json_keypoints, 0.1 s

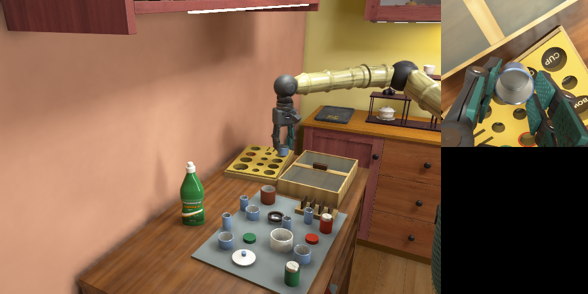R 743 -267 882, -1 1 -100, 69 72 0, 42. Camera 224 939 1408, 52 -77 -38, -83 -55 -2
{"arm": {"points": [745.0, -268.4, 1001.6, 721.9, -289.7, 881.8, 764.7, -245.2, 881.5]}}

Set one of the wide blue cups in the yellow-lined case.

{"arm": {"points": [768.0, -312.2, 999.1, 744.8, -330.0, 879.3, 789.7, -294.6, 879.0]}}
